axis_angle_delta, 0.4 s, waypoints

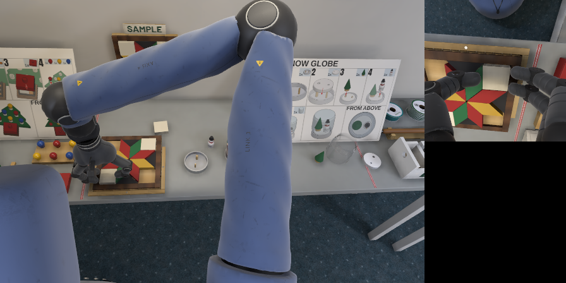R 462 208 34, 1 -5 -100, -31 95 -5, 46, tips 0 -35 159, 15 34 161, -15 34 160. Base. Camera 78 -155 859, 59 8 -80, 23 -97 7

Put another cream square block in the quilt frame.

position: 1.3 -4.6 3.4; gripper: 5.2; thumb: 0.0 -0.3 0.3; index: 0.0 0.3 0.3; middle: 0.0 0.3 0.3
base: 0.0 0.0 0.0
